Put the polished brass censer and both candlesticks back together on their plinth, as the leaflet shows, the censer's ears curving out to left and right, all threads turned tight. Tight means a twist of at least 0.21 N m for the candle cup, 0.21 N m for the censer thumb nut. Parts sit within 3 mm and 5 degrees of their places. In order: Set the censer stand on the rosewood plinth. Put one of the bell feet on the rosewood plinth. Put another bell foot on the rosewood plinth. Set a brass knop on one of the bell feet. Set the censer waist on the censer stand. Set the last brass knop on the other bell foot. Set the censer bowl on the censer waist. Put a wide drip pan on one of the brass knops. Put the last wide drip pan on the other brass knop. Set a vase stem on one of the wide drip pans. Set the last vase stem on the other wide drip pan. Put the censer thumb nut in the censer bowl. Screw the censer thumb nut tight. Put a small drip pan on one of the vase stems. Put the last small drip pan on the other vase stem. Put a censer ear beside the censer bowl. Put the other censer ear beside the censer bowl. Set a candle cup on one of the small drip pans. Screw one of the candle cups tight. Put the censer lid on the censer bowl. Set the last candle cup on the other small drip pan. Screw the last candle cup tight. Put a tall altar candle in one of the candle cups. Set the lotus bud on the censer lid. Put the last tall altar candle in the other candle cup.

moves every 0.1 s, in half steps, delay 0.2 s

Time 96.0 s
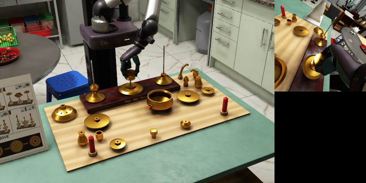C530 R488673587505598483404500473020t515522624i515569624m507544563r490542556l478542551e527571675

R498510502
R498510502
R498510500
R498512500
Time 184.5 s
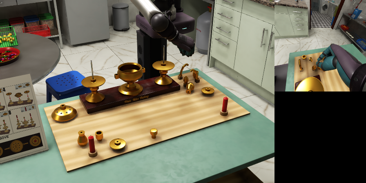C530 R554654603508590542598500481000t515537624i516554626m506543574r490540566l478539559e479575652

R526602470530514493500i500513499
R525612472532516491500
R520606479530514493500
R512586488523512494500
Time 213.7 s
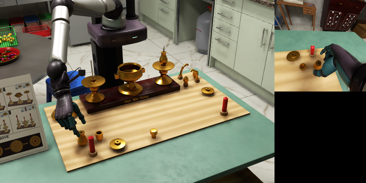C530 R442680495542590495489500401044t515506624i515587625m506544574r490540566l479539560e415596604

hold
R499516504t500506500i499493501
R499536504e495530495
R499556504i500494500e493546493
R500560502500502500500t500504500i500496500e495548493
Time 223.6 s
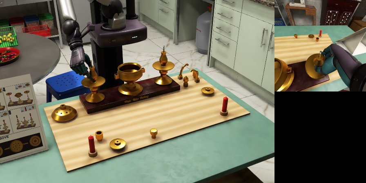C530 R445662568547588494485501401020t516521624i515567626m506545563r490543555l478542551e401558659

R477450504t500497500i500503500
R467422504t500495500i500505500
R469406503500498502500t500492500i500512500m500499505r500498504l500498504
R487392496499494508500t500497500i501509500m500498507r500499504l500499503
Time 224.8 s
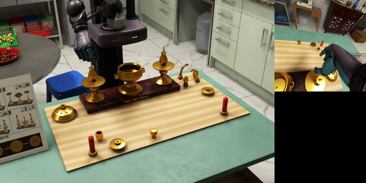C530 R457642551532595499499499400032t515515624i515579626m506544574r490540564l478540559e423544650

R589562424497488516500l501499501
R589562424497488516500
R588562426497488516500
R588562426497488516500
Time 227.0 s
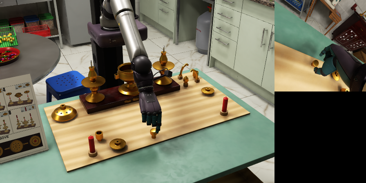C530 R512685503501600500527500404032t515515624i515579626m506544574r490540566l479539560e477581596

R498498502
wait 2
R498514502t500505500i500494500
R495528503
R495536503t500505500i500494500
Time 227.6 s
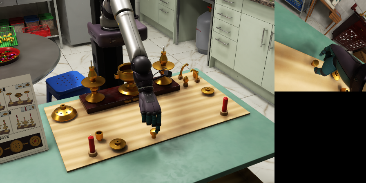C530 R512685503501600500527500404032t515515624i515579626m506544574r490540566l479539560e477581596

R495530503t500504500i500493500
R498518502t500504500i500493500
R498508502t500504500i500493500
Rt499504500i500493500
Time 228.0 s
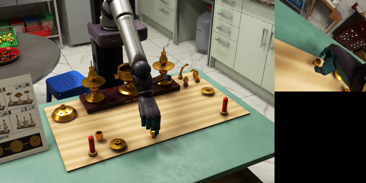C530 R512691503501600500527500404022t515520625i515571626m506544574r490540566l479539560e477585594

Rt499505500i500493500
Rt500505500i501492500
Rt500501500i500496499
R500498502500500502500t501508498i502489497m500500499r500500499l500500499
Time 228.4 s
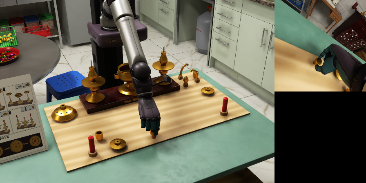C530 R512692503501600500527500404014t515525625i515564626m506544574r490540566l479539560e477585594

Rt502516496i503483494m500500497r500500497l500500497
Rt502522493i504479492
R500498502m500500497r500500497l501500497
Rt502522494i503478492m500500497r500500497l501501497
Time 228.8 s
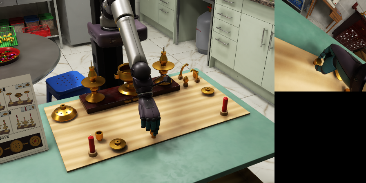C530 R512692503500600500527500404013t515525625i516562626m506544572r490540564l479539558e478585594

Rt502522494m500500497
Rm500500497r500500497l500500498
Rm500500497r499500497l500500498
R500496502
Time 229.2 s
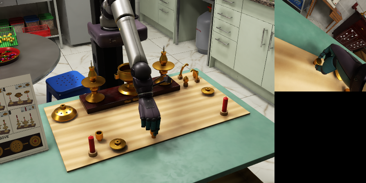C530 R512692503500600500527500404012t515526624i516562626m506544569r491540561l479540555e478585594

Rm500500497r500501497l500501498
hold
Rm500500497
Rm500501498r499501499l500501499
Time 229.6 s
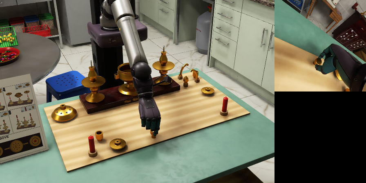C530 R512692503500600500527500404012t515526624i516562626m507544566r490540558l479540553e478585594

hold
R499486506500498500500
R496464511500496500500t503522494m500500499r500502499l500501499
R490444533500490500500
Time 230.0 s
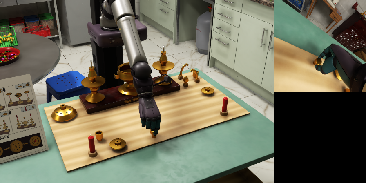C530 R512691503500600500527500404013t515526624i516562626m507545563r490541557l478541551e478584594

R480432566500480500500
R471430592500472498500
R467430606500466498500
R468432610500464500500
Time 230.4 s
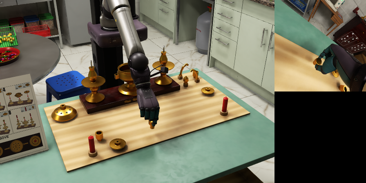C530 R509681513500600500537500407013t515526624i516562626m507545562r490543556l478542551e469572600

R468432612500464500500
R470434614502464500500
R468436614502464498500e379460566
R468436614502464498500e380470570
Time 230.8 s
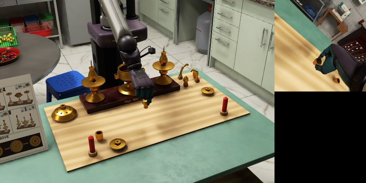C530 R503669532500600499556500417013t515526625i516562626m507545562r490543556l478542551e451559610

R466434612502464498500e385478577
R468434614502464500500e392482582
R468436614502464500500e399488588
R468436614500464500500
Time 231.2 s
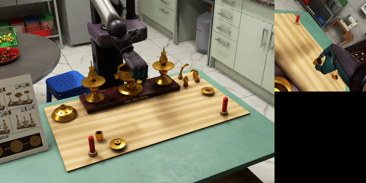C530 R498658552500600500572500431013t516526625i516562626m507545562r490543556l478542551e431553624

R468436614502464498500
R468450612502462498500
R469478608502460498500
R473522593502458498500
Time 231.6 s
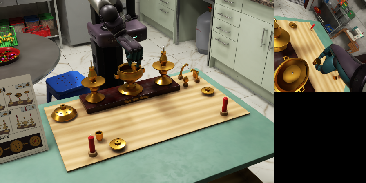C530 R492647572499600499586500449013t516526625i516562626m507545562r490543556l478542551e416552641

R480568570502460498500
R488588543502468498500
R494584523502480500500
R498556512500490500500
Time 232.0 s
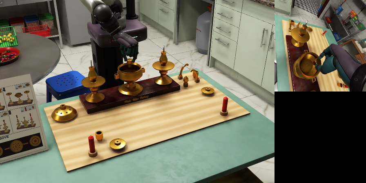C530 R488656586500600500596500471013t516526625i516562626m507545562r490543556l478542551e404561643

R499528506
hold
hold
R502498502
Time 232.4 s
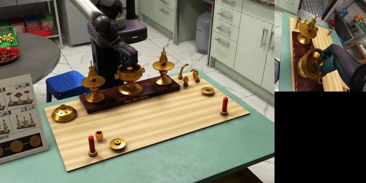C530 R487663587500600500597500475013t516526625i516562626m507545562r490543556l478542551e402565639

hold
R502500500
R500504498
R501508496
R500510498
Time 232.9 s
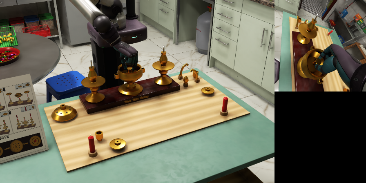C530 R488664587500600500597500475013t516526625i516562626m507545562r490543556l478542551e403565638

R500510500
R500510500
R500510502
R500512502
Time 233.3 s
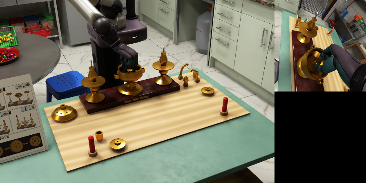C530 R488665586500600500597500475013t516526625i516562626m507545562r490543556l478542551e403566637

R500498502
hold
hold
R502500502
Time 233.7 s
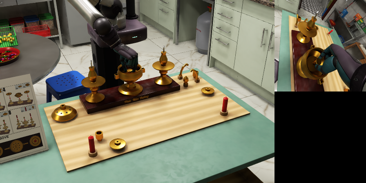C530 R488665586500600500597500475013t516526625i516562626m507545562r490543556l478542551e403566637

hold
hold
R499496504
R499492504
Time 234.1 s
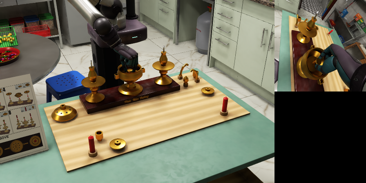C530 R488665586500600500597500475013t516526625i516562626m507545562r490543556l478542551e403566637

R500492502
hold
hold
hold
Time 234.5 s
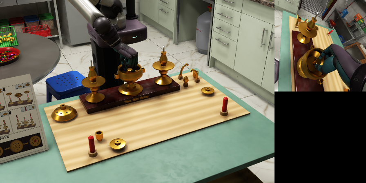C530 R488665586500600500597500475013t516526625i516562626m507545562r490543556l478542551e403566638

R502498502
R504500501
R504502501
R502506500
R500508502
R500508502
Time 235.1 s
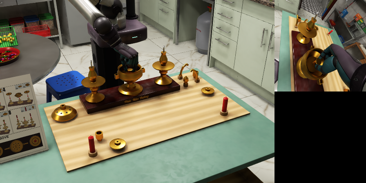C530 R488665586500600500597500475013t516526625i516562626m507545562r490543556l478542551e403566637

R500510502
R499514504
R500498502
hold
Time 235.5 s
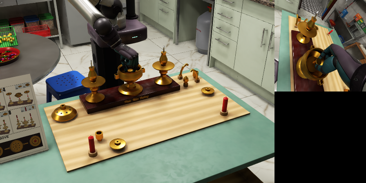C530 R488666586500600500597500475012t515526624i516562626m507545562r490543556l478542551e403566636

hold
hold
hold
hold
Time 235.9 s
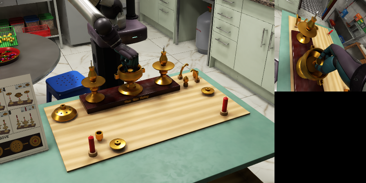C530 R488665586500600500597500475013t516526625i516562626m507545562r490543556l478542551e403566636

R499494504
R499490504
hold
hold
Rt501522494
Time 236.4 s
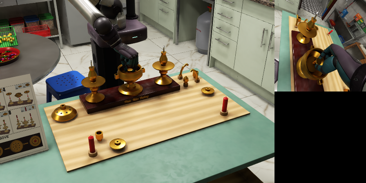C530 R488664586500600500597500475013t516526625i516562626m507545562r490543556l478542551e403566637

hold
hold
hold
R502500500
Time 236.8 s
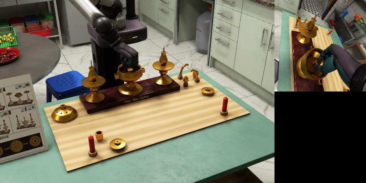C530 R488664586500600500597500475013t515526625i516562626m507545562r490543556l478542551e403566637

R502504500
R502508500
R500508500
R500510502
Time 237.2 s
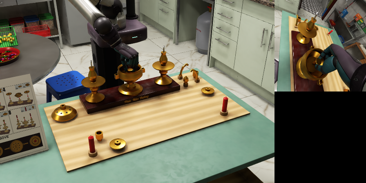C530 R488665586500600500597500475013t515526625i516562626m507545562r490543556l478542551e403566636

R500510502
R500498502
hold
hold
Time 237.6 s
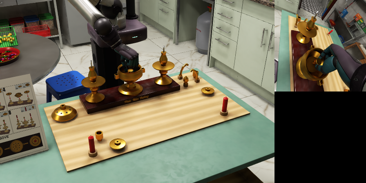C530 R488666585500600500597500475013t515526625i516562626m507545562r490543556l478542551e403566636

hold
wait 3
R500496502
R500492502
R500492502
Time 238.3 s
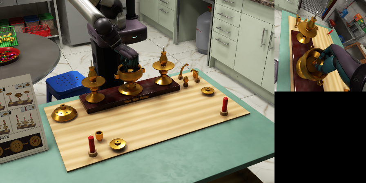C530 R488665586500600500597500475013t515526625i516562626m507545562r490543556l478542551e403566636

hold
hold
hold
R499498504
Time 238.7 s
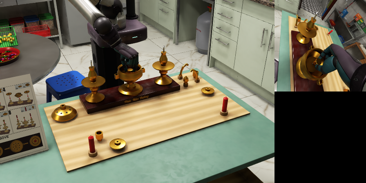C530 R488665586500600500597500475013t515526625i516562626m507545562r490543556l478542551e403566637

R499500508t503522494
R499502508
R499506506
R499508504
R501510504
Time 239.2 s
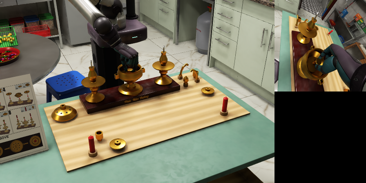C530 R488665586500600500597500475013t515526625i516562626m507545562r490543556l478542551e403566637

R502510502
R500510502
R502510502
R502514502
